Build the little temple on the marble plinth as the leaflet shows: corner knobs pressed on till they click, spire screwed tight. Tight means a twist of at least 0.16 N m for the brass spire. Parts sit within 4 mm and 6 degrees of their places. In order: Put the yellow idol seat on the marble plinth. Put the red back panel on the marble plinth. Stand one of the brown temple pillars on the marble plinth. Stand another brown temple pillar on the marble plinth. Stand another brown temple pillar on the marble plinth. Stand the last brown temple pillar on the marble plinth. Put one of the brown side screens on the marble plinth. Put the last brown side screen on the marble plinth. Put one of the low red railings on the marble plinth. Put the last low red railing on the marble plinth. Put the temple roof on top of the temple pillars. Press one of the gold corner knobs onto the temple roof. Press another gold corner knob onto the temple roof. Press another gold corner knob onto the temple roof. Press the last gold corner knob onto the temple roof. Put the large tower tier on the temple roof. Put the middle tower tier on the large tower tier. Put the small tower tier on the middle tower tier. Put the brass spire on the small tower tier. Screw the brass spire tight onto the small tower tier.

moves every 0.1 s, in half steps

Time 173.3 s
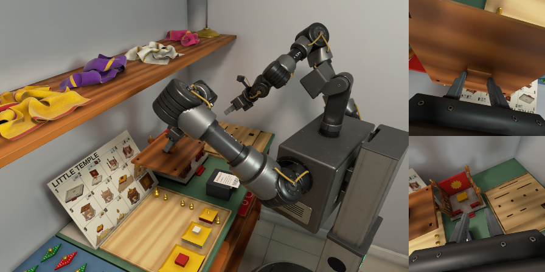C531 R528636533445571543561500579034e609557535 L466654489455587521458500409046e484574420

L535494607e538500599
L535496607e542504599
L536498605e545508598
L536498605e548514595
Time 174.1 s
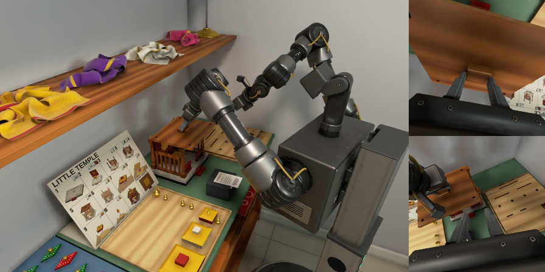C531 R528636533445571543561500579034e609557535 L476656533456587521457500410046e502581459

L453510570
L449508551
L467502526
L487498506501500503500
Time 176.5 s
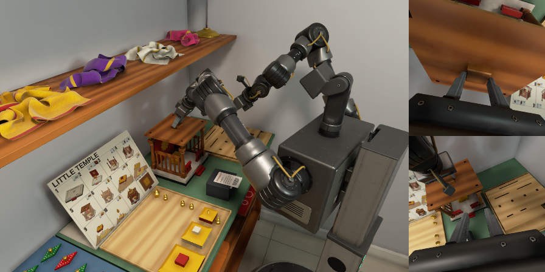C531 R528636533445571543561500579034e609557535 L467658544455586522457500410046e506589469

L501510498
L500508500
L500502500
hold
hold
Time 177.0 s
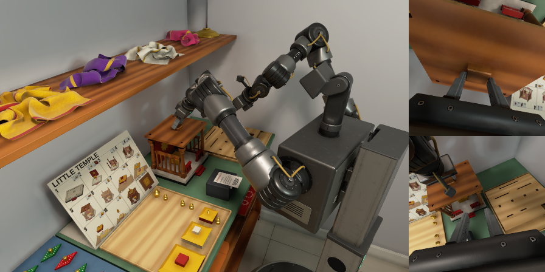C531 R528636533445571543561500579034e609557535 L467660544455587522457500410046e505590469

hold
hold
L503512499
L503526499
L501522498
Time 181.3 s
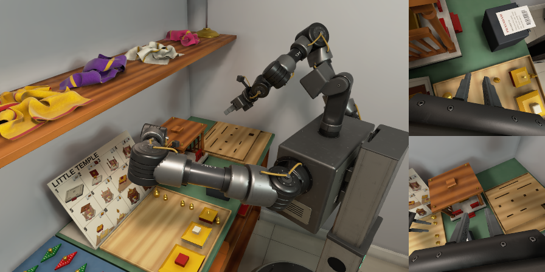C531 R528636533445571543561500579034e609557535 L474691481537589526558500419026e462613403

L425564479516472480500
L425562479517474483500
L432556481516476485500
L445544486513480488500
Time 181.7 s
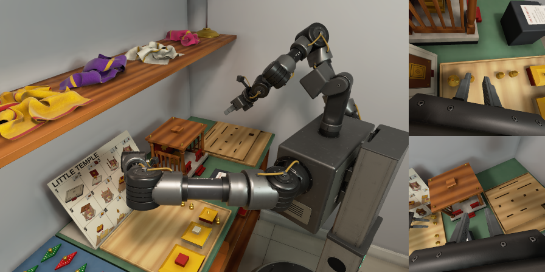C531 R528636533445571543561500579034e609557535 L457705477542578545573500432026e460627393

L470524493508488495500
L490508498
hold
L502498501500500500500
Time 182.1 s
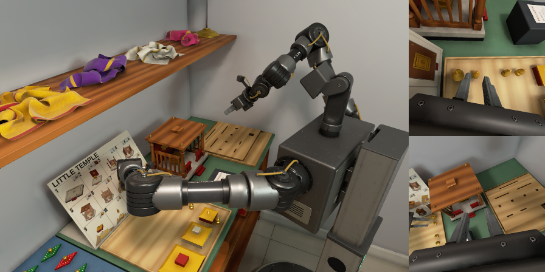C531 R528636533445571543561500579034e609557535 L455707476542577549576500435026e460630391

hold
hold
L509514510
L518530521
L523538525
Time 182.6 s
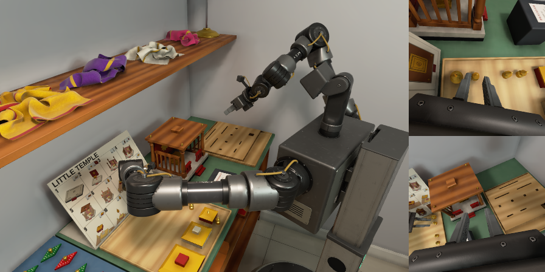C531 R528636533445571543561500579034e609557535 L456710478542577549576500435026e460632393

L520536522
L514522514
hold
hold
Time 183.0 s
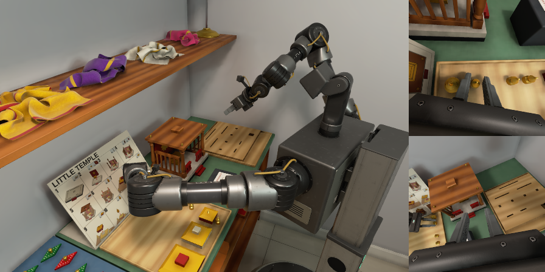C531 R528636533445571543561500579034e609557535 L459715481542577549576500435026e460635395

L500498500500500500474
hold
hold
hold
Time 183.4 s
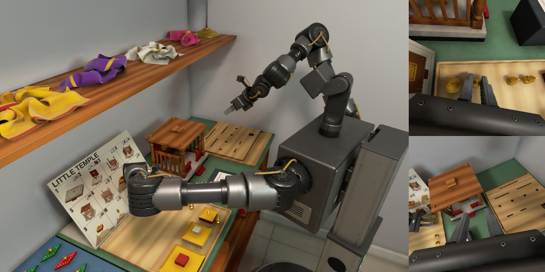C531 R528636533445571543561500579034e609557535 L459715481542577549576500435016e460635395

hold
hold
L502478501500498500500
L506454502500496500500
L521434512500490500500
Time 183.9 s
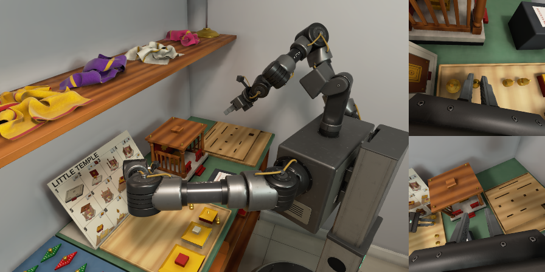C531 R528636533445571543561500579034e609557535 L460709482541577550577500436016e460633393

L538428523500484500500e502470473
L554422533500482500500e504468482
L563422538501482498500e502470488
L566420539501482498500
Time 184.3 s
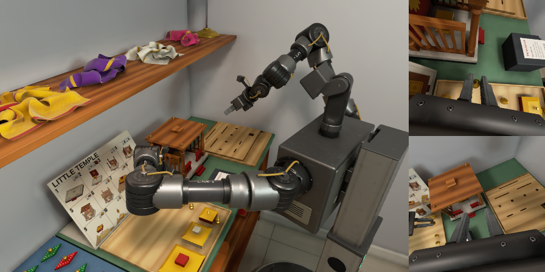C531 R528636533445571543561500579034e609557535 L471693488534577555585500447016e460627390

L568420540500484500500
L567422544500484500500
L565424550500480500500
L558426558500478500500
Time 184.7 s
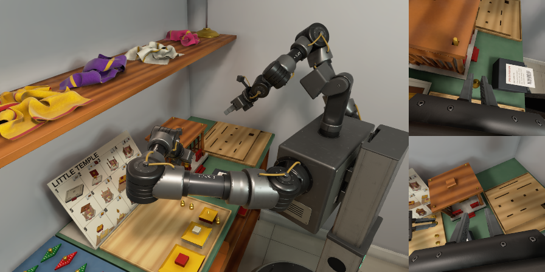C531 R528636533445571543561500579034e609557535 L484677498526577559591500459016e461620394

L552428566501476498500e508446560
L545434574501472498500e513444575
L537438584500466500500
L525444593500464500500
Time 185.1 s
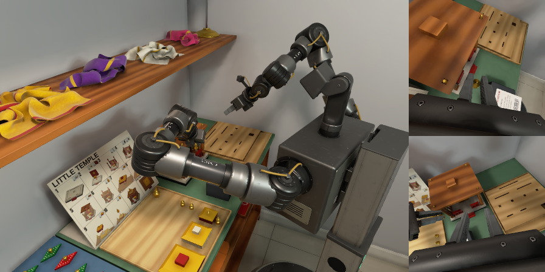C531 R528636533445571543561500579034e609557535 L493664514513577563598500479016e463609409

L511452598500462500500
L496464603500460500500
L483474604501462503500
L467484605501464503500e546478600
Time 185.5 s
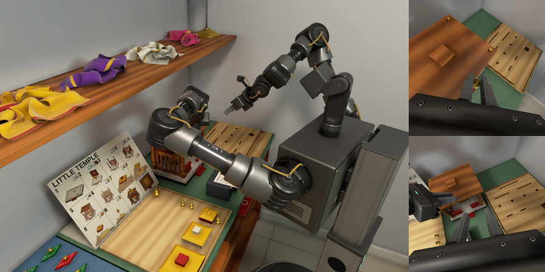C531 R528636533445571543561500579034e609557535 L491657535496577564600500506016e471601431

L454494600502466501500e546488594
L443502596502470501500e545500587
L436506593500474500500
L431506589500480500500
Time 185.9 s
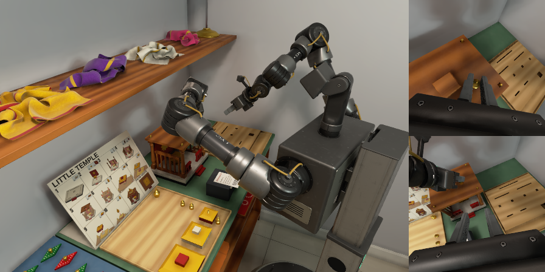C531 R528636533445571543561500579034e609557535 L480657555484577562597499526016e480601450

L428504586501486503500
L427502582501490503500
L430502579502492501500e576520588
L440502565e583522586
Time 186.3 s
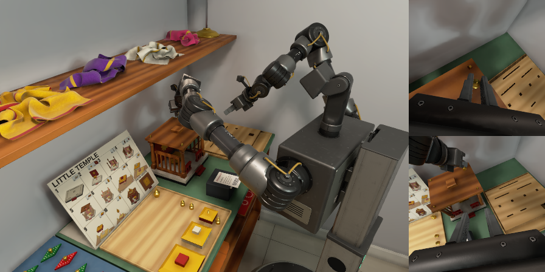C531 R528636533445571543561500579034e609557535 L466658572480577560594499533016e493605467

L450498550501498503500e582536577
L462498535e582554573
L477494521501500503500e555540546
Le520516516
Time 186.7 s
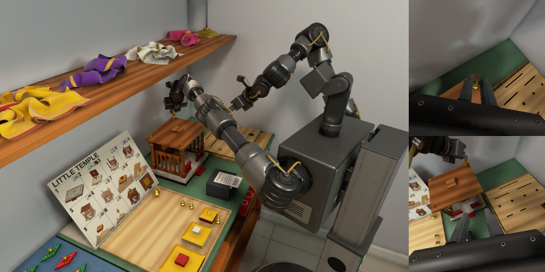C531 R528636533445571543561500579034e609557535 L460657579479577560594500533016e508613481

hold
hold
hold
L498502499499500502500
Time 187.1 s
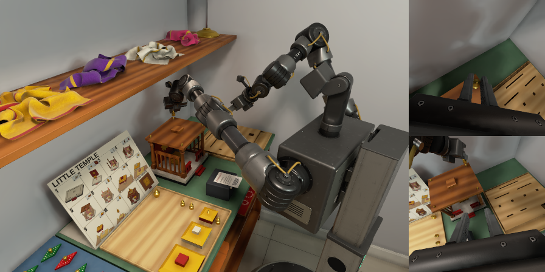C531 R528636533445571543561500579034e609557535 L460657578479577561594500533016e509614481

L498506499
L498514499
L500522500
L500526500
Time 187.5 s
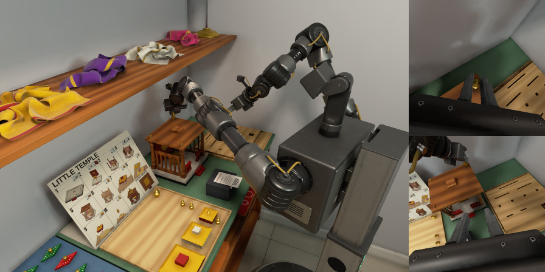C531 R528636533445571543561500579034e609557535 L460661579478577561594500533016e508615481

L500526500
L501528498
L501524498
L501526498
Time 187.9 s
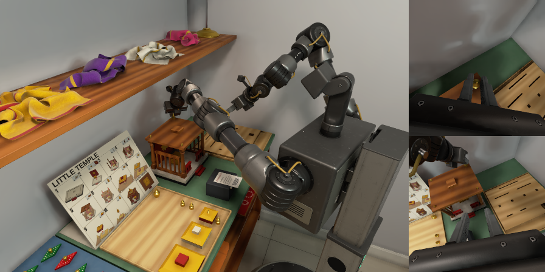C531 R529635532444571543561500579034e609557535 L460663578477575562594501533016e506615480

hold
hold
hold
hold
L500514500
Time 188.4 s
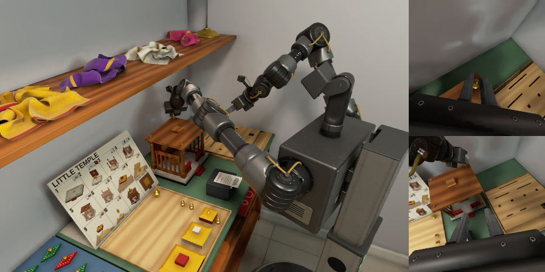C531 R529636532445571543561500579034e609557535 L459663578478575562594501533016e505615480

L500504500
L500498500
L500492500
hold
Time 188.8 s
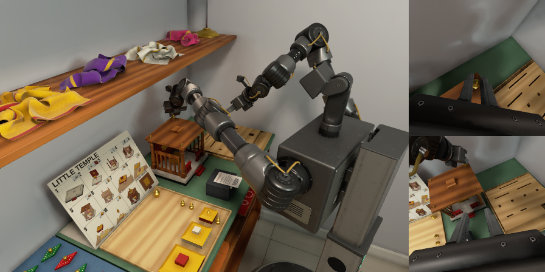C531 R528636533445572543561500579034e609557535 L459662579478577560594500533016e507616481

L503492499
hold
hold
hold
L500502500
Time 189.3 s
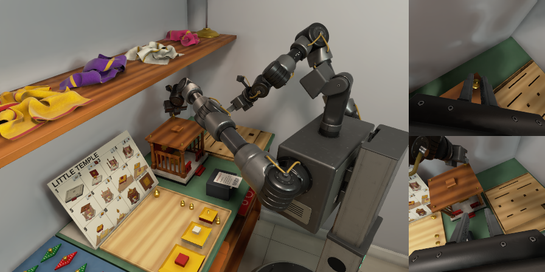C531 R528636533445571543561500579034e609557535 L459662579478577560594501533016e507616481

L501506498500500500520
L501506498
hold
L500502500
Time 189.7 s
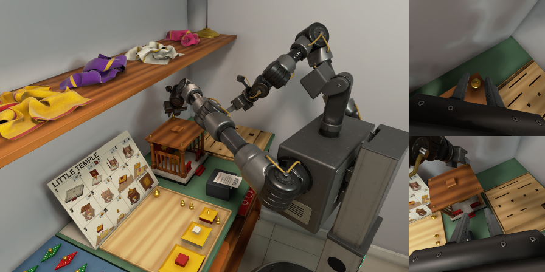C531 R528636533445571543561500579034e609557535 L459663578478577560594501533036e507616481

hold
hold
hold
L506496479
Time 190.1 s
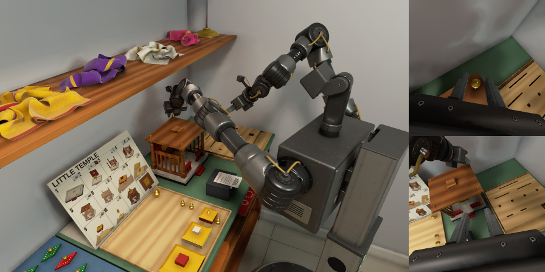C531 R528636533445571543561500579034e609557535 L459663578478577560594501533036e507616481

L515486459
L524474436500504500500
L534476419500510500500
L544480410500514500500
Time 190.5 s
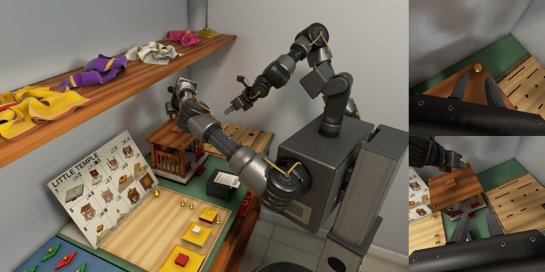C531 R528636533445571543561500579034e609557535 L463660569479576561595501532036e488607463

L552486404499516497500
L556492401499516497500
L556496399499516497500
L557500397498518499500
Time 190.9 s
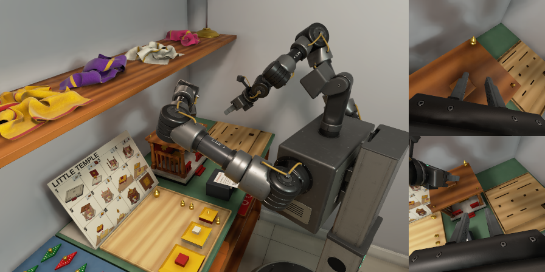C531 R528636533445571543561500579034e609557535 L475657547486576564598501521036e474605443

L556502399498518499500
L553508398498518499500e467500415
L548514398497522497500e471504412
L543524396497526497500e470516408
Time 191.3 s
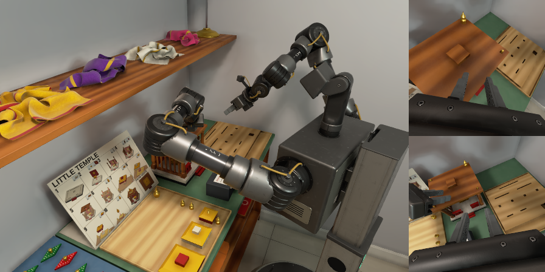C531 R528636533445571543561500579034e609557535 L486657526494576565600501507036e467605424

L534532395497530497500e471528404
L523546398497532497500
L511560402499532497500
L495568409498530499500
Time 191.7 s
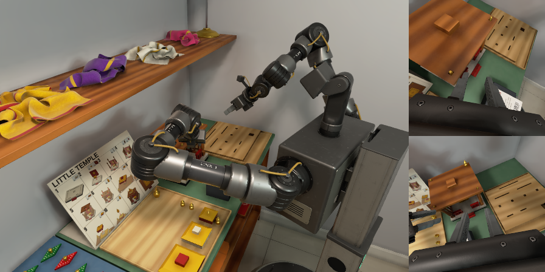C531 R528636533445571543561500579034e609557535 L490665506508576565599501486036e462613404

L486576412498524499500
L479576420499516497500
L473580424499512497500
L469580429498510499500
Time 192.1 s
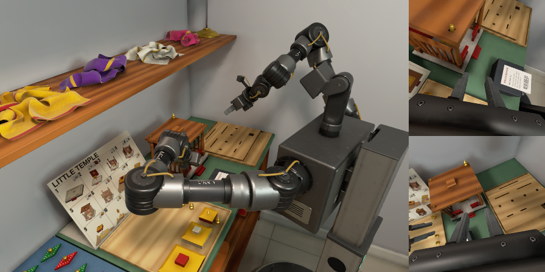C531 R528636533445571543561500579034e609557535 L486681489517576562596500473036e461625385

L467582428498510499500e513542426
L466580430500512500500e517532432
L467580428500514500500
L473574435500516500500
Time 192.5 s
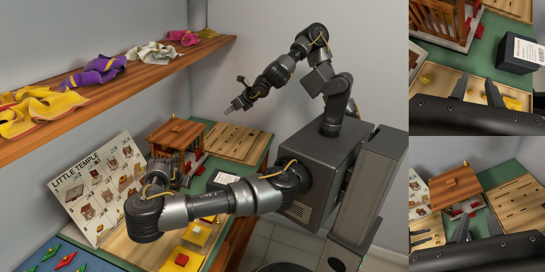C531 R528636533445571543561500579034e609557535 L480696476522576561594500466036e464633371

L478564445500518500500
L484544462500514500500
L492520482
hold
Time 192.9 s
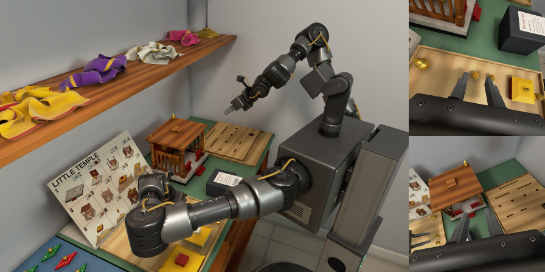C531 R528636533445571543561500579034e609557535 L476707466528576558590500457036e466637366

hold
hold
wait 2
L501498503
hold
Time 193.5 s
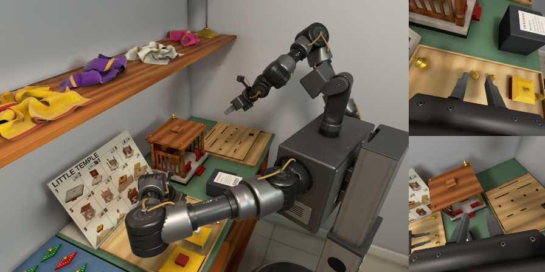C531 R528636533445571543561500579034e609557535 L476707466528576558590500457036e466637366

hold
hold
L505516510
L509532522498500499500
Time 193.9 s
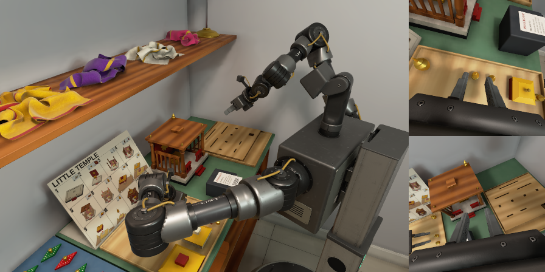C531 R528636533445571543561500579034e609557535 L476708467528576558590500457036e466637367

L513538528
L511534528
L507522515
hold
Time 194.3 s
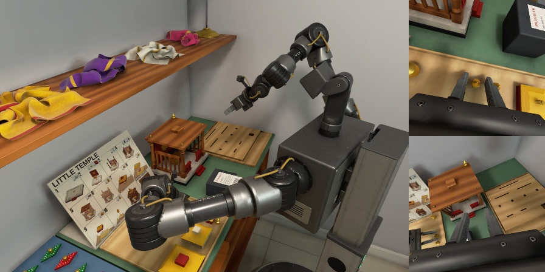C531 R528636533445571543561500579034e609557535 L478715472528577557590499456036e464640373

hold
L500498500500500500464
hold
hold
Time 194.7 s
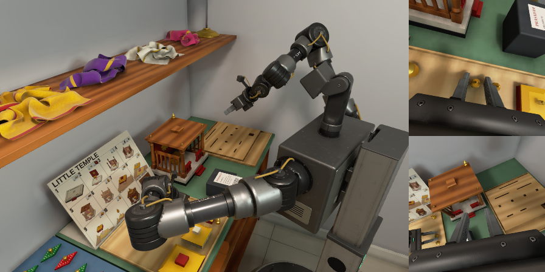C531 R528636533445571543561500579034e609557535 L478715472528577557590499457025e464640373

hold
hold
hold
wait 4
L500476500500498500500
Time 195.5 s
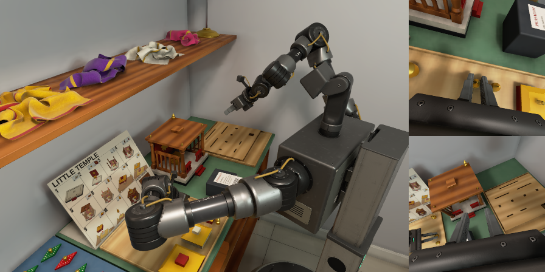C531 R528636533445571543561500579034e609557535 L478715472528577558590499457016e464640373

L497448503500494500500
L487426519499484502500
L477420534500476500500
L467416550500470500500e491462524
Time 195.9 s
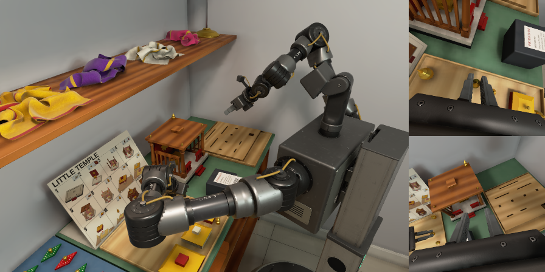C531 R528636533445571543561500579034e609557535 L476702475522577560594500466016e464636373

L460418556500468500500e490458533
L457418559500468500500e490456543
L457418559500468500500
L457416559500468500500
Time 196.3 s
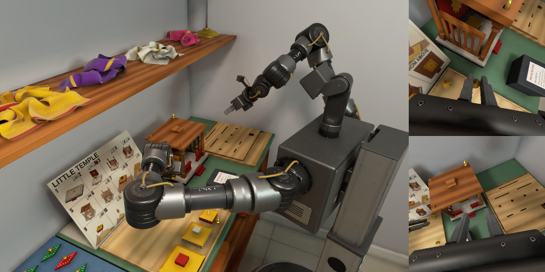C531 R528636533445571543561500579034e609557535 L468687485510577563599499485016e462627381

L457418559499466502500
L454420560501466503500
L455424564502466501500
L453432570500466500500
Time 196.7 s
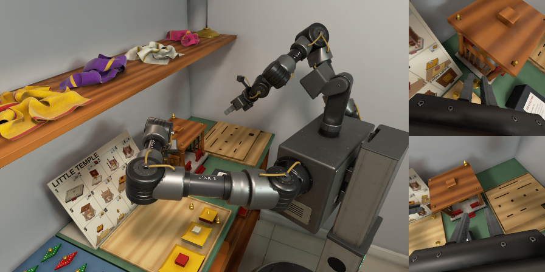C531 R528636533445571543561500579034e609557535 L458668499493577564599500512016e461618394

L451442576499464502500e509450591
L451456580499462502500e514456595
L449468586499462502500e519466605
L448480589500464500500e525476612
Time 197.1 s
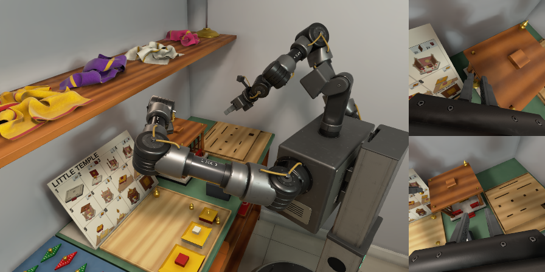C531 R528636533445571543561500579034e609557535 L447659516477577559593500537016e464609414

L449488586500464500500
L453496568501472503500
L461498547501480503500
L476500523
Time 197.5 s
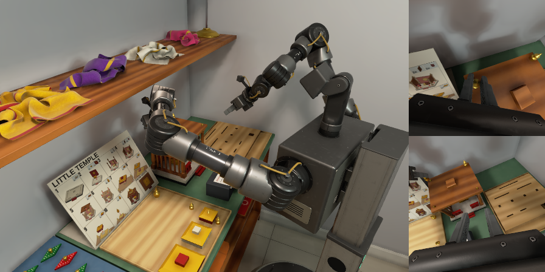C531 R528636533445571543561500579034e609557535 L439657529466577554584500554016e469607433

hold
hold
L499502497
hold
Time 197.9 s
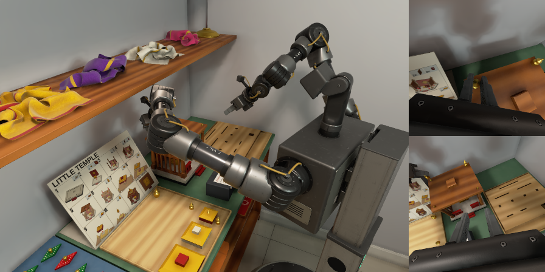C531 R528636533445571543561500579034e609557535 L437657531464577553583500556016e470607434

hold
L499502502
L497506501
L500516500499500502500
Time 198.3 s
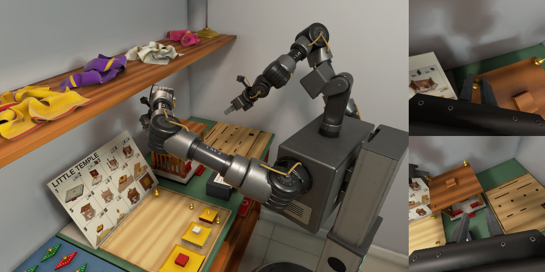C531 R528636533445571543561500579034e609557535 L436658531464577553583500556016e470608434

L500524500
L500528500
L500526500
L501526498
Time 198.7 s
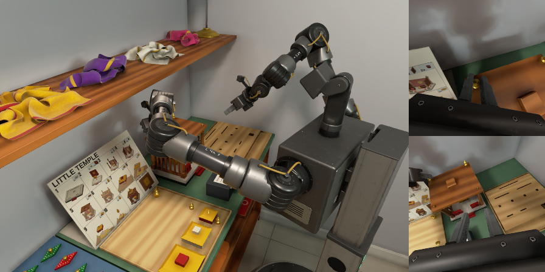C531 R528636533445571543561500579034e609557535 L436663531463576553583501556016e469611434

L501526498
L500528500
hold
hold
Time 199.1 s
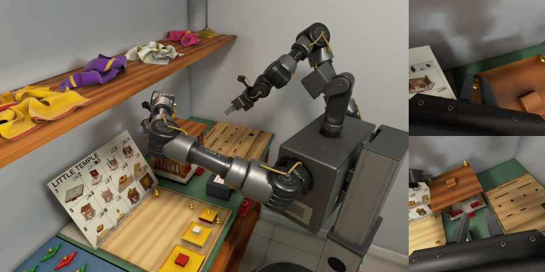C531 R529636532445571543561500579034e609557535 L437663531462575554583501556016e468612433

hold
hold
L497516501
L497504501
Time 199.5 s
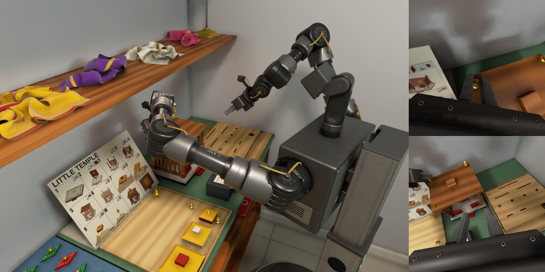C531 R529636532445571543561500579034e609557535 L437663531463575554583501556016e468612433

L497498501
L498492499
hold
hold
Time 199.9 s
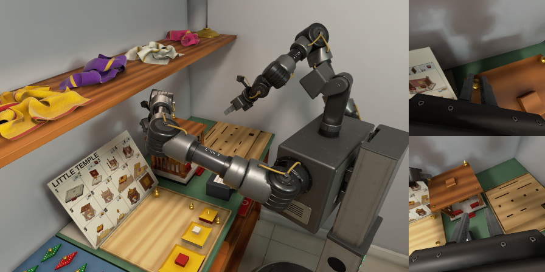C531 R528636533445571543561500579034e609557535 L436662531464577553583500556016e469611434

hold
L502496501
hold
L500500500
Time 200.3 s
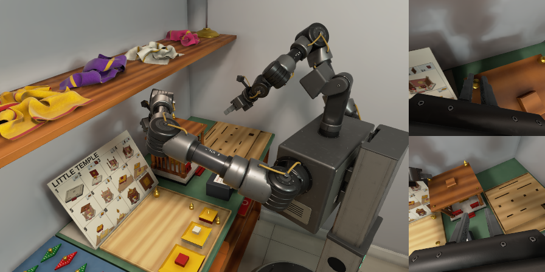C531 R528636533445571543561500579034e609557535 L436662531464577553583501556016e469611434

L501506498
L501508498500500500510
Le501496498
hold
